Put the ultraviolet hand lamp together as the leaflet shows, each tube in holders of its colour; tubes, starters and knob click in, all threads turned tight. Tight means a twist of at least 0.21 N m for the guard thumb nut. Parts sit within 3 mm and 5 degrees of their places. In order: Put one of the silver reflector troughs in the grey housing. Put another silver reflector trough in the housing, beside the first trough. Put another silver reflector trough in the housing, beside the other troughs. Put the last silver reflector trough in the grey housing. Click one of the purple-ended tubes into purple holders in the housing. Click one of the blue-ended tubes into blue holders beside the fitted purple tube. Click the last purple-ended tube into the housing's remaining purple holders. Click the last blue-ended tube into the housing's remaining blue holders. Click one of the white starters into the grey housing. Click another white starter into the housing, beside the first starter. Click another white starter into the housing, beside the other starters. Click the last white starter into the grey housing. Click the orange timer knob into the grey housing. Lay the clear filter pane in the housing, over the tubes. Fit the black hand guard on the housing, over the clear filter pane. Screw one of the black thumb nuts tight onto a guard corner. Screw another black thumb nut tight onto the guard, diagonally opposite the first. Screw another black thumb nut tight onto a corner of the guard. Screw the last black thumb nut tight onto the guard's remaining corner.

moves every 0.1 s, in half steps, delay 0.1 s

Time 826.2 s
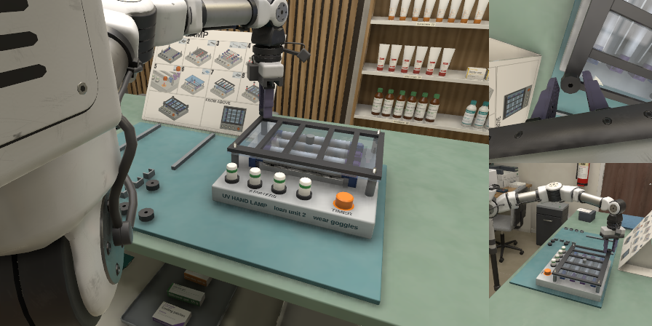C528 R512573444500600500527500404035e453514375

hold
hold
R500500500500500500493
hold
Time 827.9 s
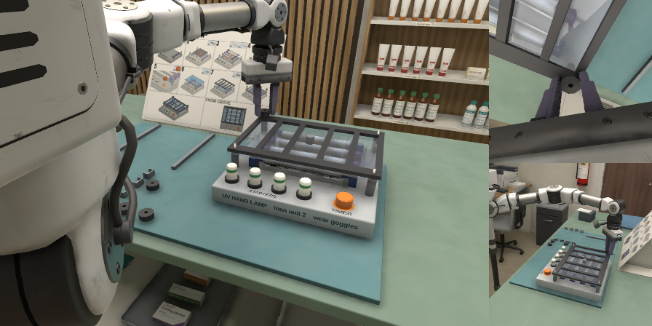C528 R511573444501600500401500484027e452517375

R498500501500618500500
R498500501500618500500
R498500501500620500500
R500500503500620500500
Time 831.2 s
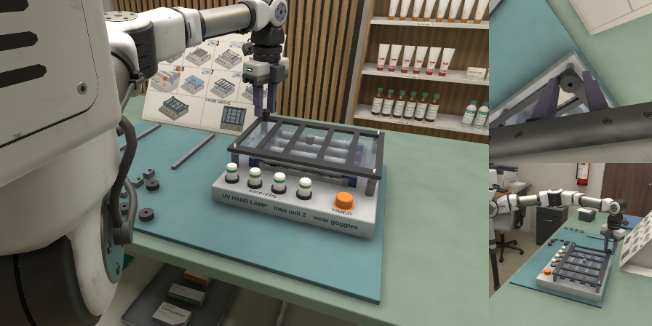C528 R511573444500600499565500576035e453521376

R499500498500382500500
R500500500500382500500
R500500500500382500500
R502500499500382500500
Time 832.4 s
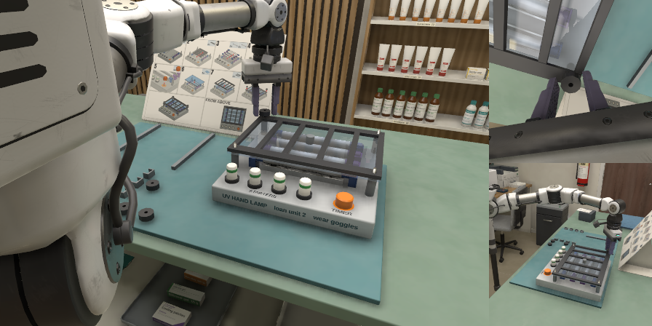C528 R511573444501600500403501474035e452517375

R503500500500380500500
R501500502498380501500
R501498502498382501500e508498501
R500500500500382500500
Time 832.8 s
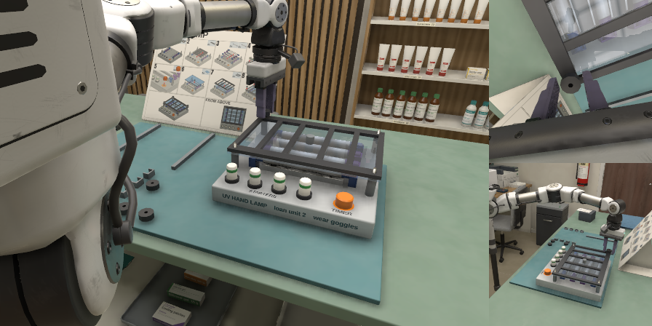C528 R512573444500600500456500410035e453515375

R500500500500382500500
R500500500500406500493
R503500500500452500500
R500500500500486500500
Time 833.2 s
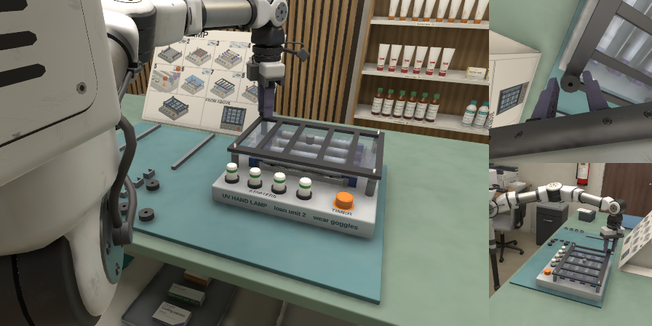C528 R511573444500600500532500405035e454514375

hold
hold
R500500500500500500493
hold
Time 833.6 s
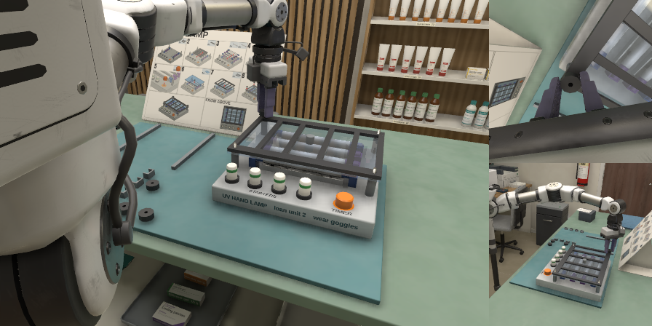C528 R511573444500600500538500408028e454514375

R502500499500500500493
R502500499500526500504
R502500499500572500500
R502500499500606500500
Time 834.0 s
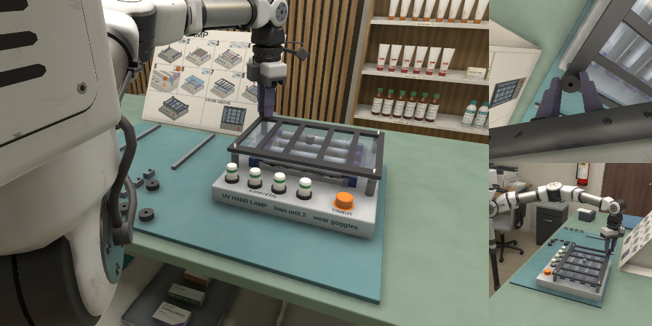C528 R511573444500600500533500405027e453514375

R500500497500616500500
R499500498500618500500
R499500498500618500500
R499500498500618500500
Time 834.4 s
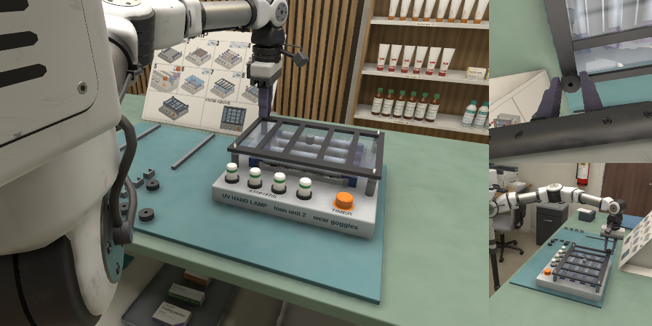C528 R511573444500600500456500410027e453516375

R499500498500618500500
R499500498500620500500
R499500498500620500500
R499500498500618500500
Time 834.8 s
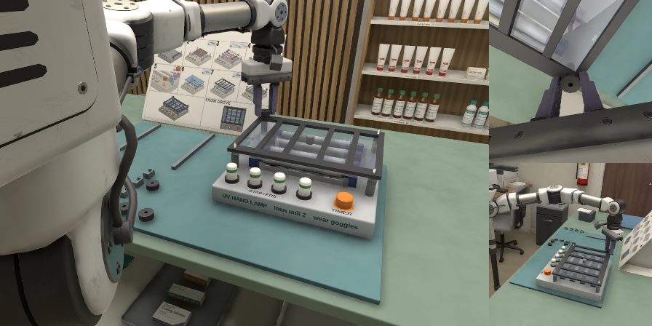C528 R511573444500600500404500473027e452518375

R500500500500618500500
R498500501500620500500
R498500501500620500500
R498500501500618500500
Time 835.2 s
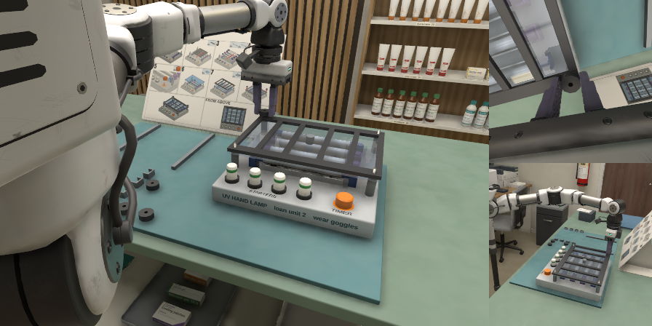C528 R511573444500600500416500555027e452519375

R500500500500618500500
R500500500500618500500
R500500500500618500500
R501500502500618500500
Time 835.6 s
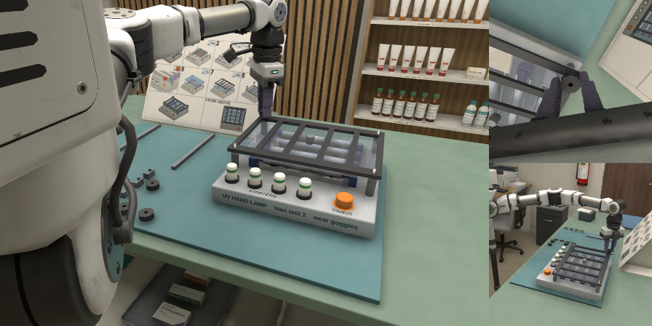C528 R511573444500600500485500599027e452521376

R501500502500620500500
R501500502500620500500
R501498502500618500500
R501498502500618500500
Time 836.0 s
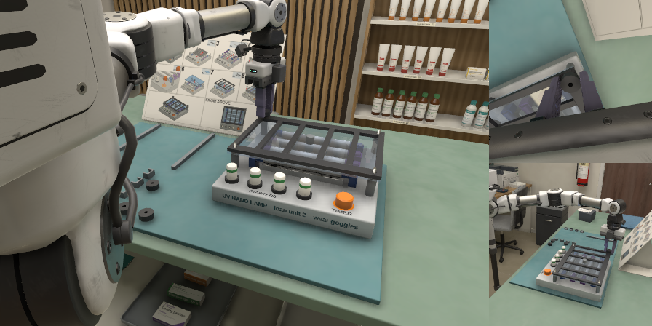C528 R511573444500600500564500577027e452522376

R503498500500620500500
R503498500500620500500
R502498499500618500500
R502498499500592500500
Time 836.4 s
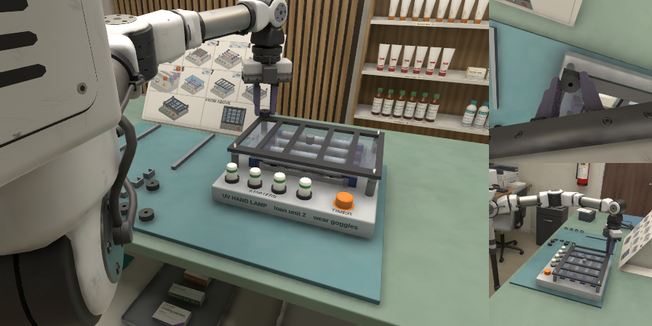C528 R511573444500600500600500503027e452523376

R500498500500548500500
hold
R500498500500502500500
hold
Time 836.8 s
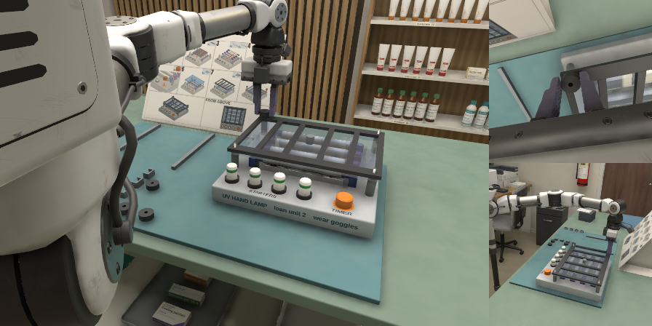C528 R511573444500600500592500462027e452523376

hold
R500498500500500500510
R500498500500500500508
hold
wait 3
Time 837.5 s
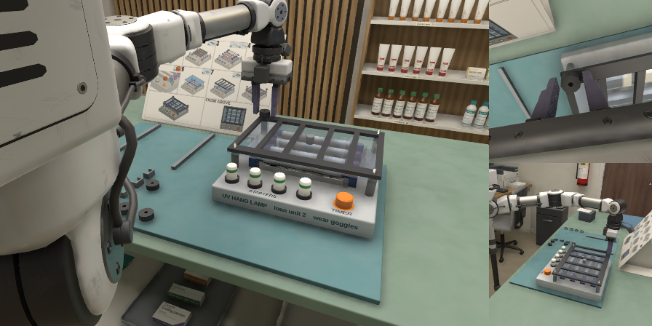C528 R511572444500600500592500461035e452523376

R500502500500476500500
R500500500500436500500
R500500500500404500500
R500500500500392500500
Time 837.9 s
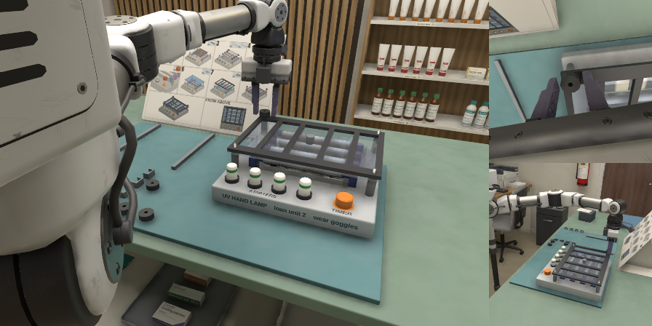C528 R511573444500600500598500480035e452523376

R499500498500390500500
R497500500500390500500
R498500501500390500500
R500500500500390500500
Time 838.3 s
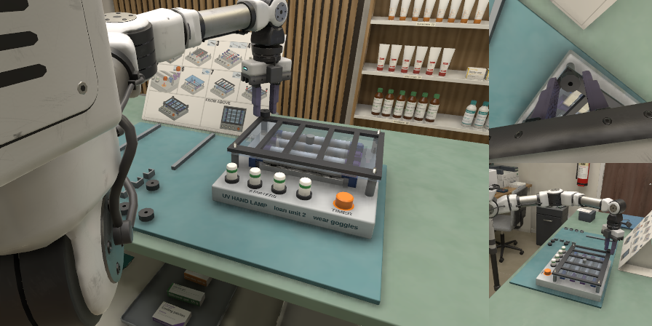C528 R511573444500600500584500555035e452522376

R502500499500390500500
R499500498500390500500
R499500498500390500500
R499500498500390500500
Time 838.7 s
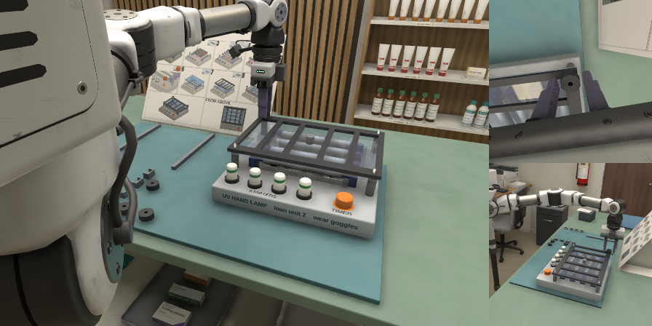C528 R511573444500600500521500598035e452521376

R500500500500390500500
R500500500500390500500
R502500499500390500500
R502500499500390500500
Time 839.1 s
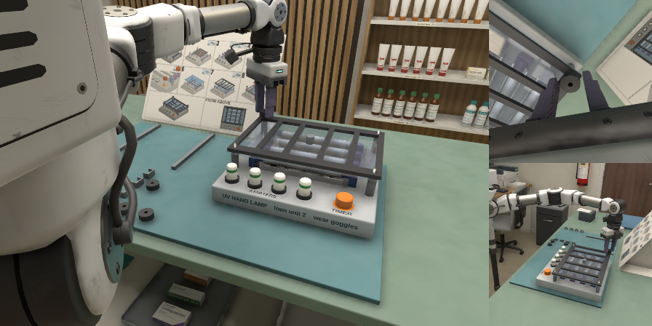C528 R511573444500600499445501584035e452520376

R502500499500390500500
R500500500500390500500
R500500500500390500500
R500500500500390500500
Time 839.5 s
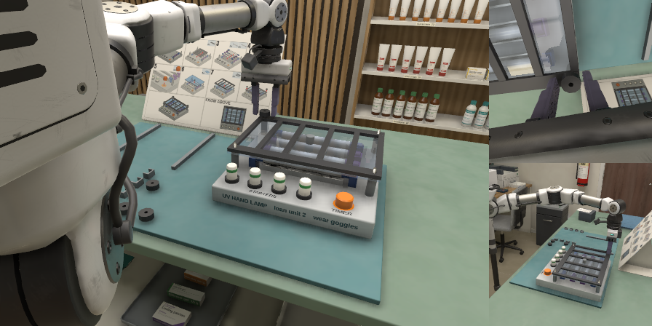C528 R511573444500600499402500521035e452518375

R502500499500390500500
R502500499500390500500
R501500502500390500500
R501500502500390500500
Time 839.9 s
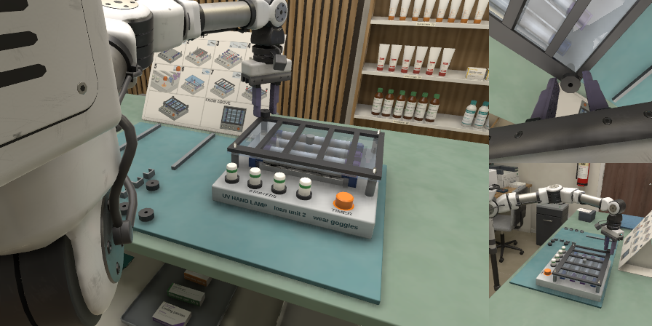C528 R511573444501600500416500445035e452517375

R501500502500414500493
R500498500500456500500
R500500500500486500500
R500500500
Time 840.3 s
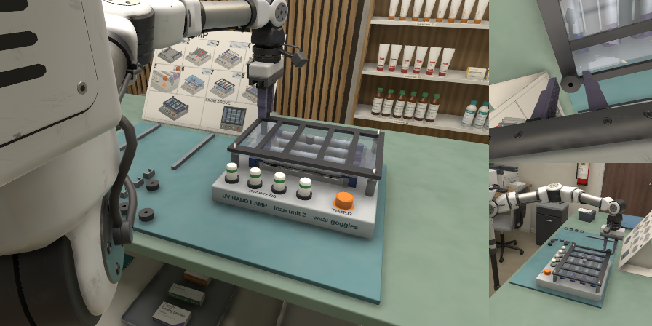C528 R512573444501600500460500408035e453515375

hold
R500500500500502500493
hold
R500500500500500500493
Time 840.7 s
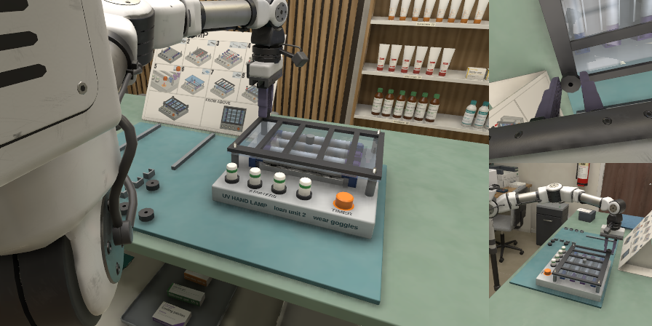C528 R512573444501600500461500408027e453515375

R500500500500524500504
R499500498500570500500
R499500498500606500500
R499500498500618500500
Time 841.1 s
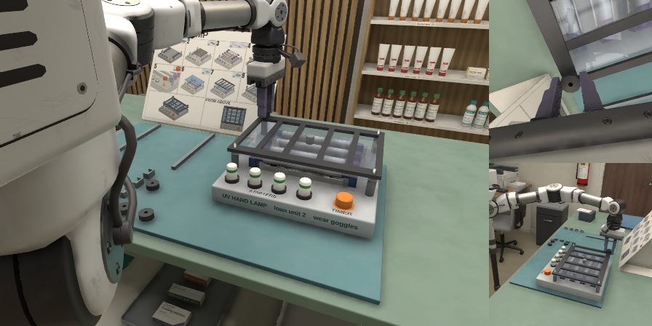C528 R512573444501600500442500418027e453516375

R499500498500618500500
R499500498500618500500
R500500500500620500500
R498500501500620500500
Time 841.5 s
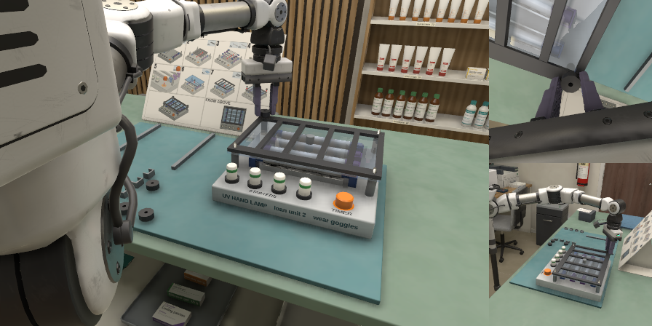C528 R511573444501600499401501488027e452518375

R498500501500620500500
R498500501500618500500
R500500500502618499500
R500500500502618499500
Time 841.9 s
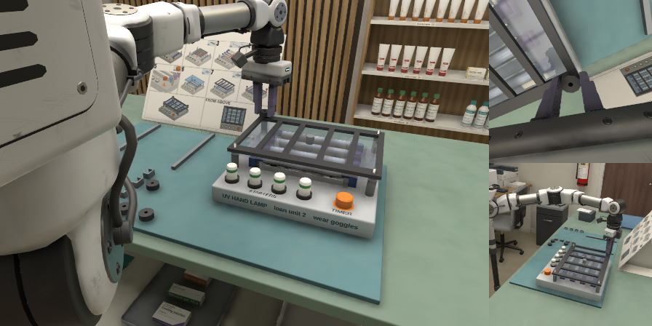C528 R511573444500600499426501567027e452519376

R501500502500620500500
R501500502500620500500
R501500502500620500500
R501500502500620500500
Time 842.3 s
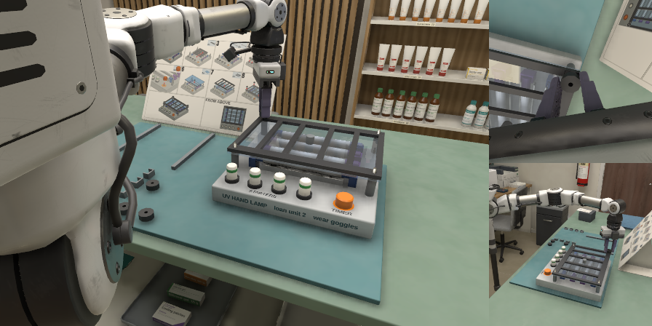C528 R511573444500600500501500600027e452521376

R501500502500620500500
R503500500500618500500
R503500500500618500500
R500500500500620500500
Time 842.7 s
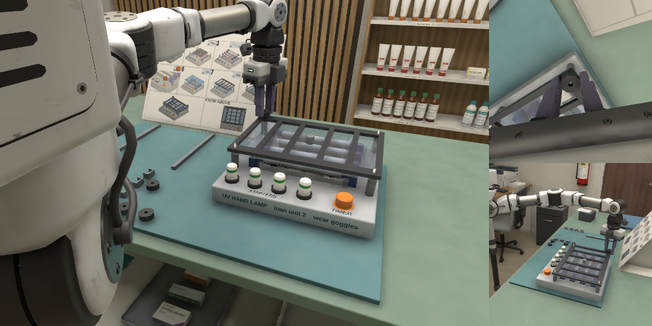C528 R511573444500600500576500566028e452522376

R501500502500596500500
R501500502500550500504
hold
hold
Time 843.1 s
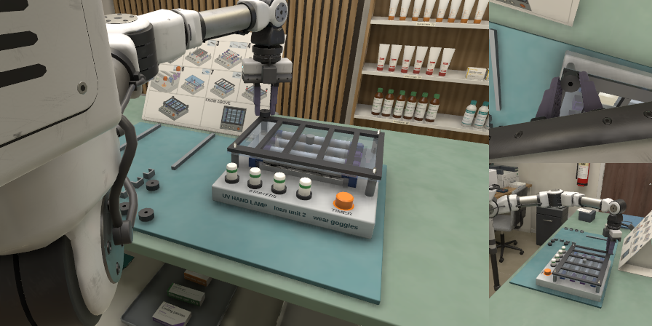C528 R511573444500600500600500509026e453522376

hold
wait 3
R500500500500502500513
hold
hold
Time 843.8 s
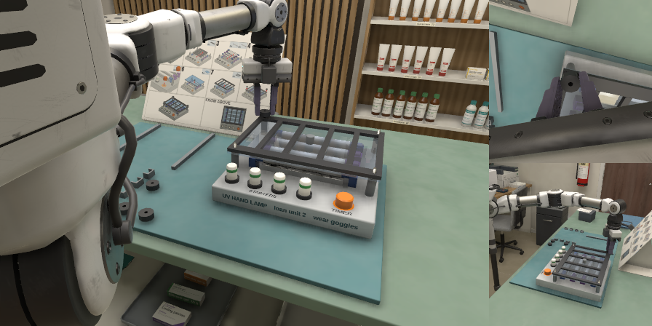C528 R511573444500600500600500507027e453522376

hold
R500488500
R499466498
R491452487500490500500
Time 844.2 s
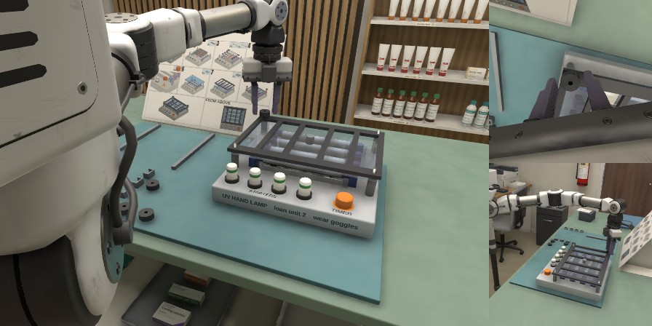C528 R511571444500600500600500507039e453522376

R476456470500478500500
R461474452500464500500
R449496436500452500500
R440512425500446500500
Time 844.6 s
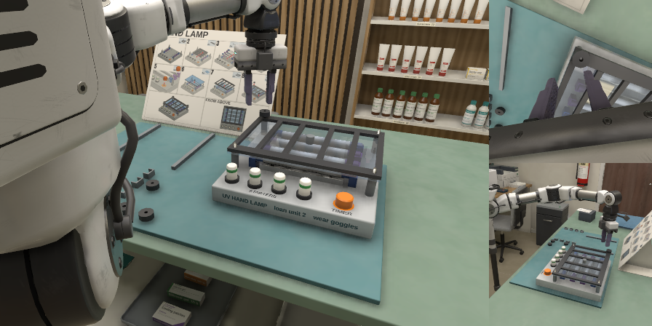C528 R506564437500600500597500525039e445517374

R439518421499444498500
R439518421499442498500e406506463
R439518421497442500500e412502457
R439518421497442500500e415500452
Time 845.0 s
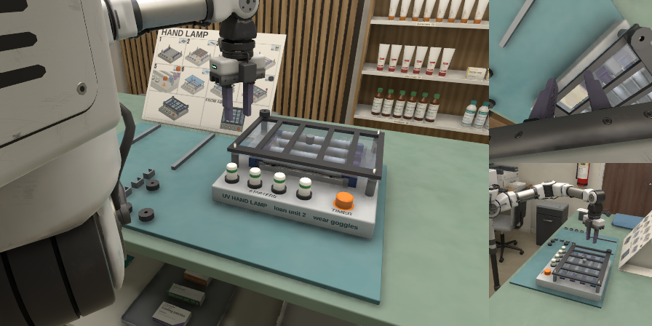C528 R493567421500600501579499561039e424517367

R439518421499442498500
R437518419499442498500
R439518421498442501500
R439518421498442501503
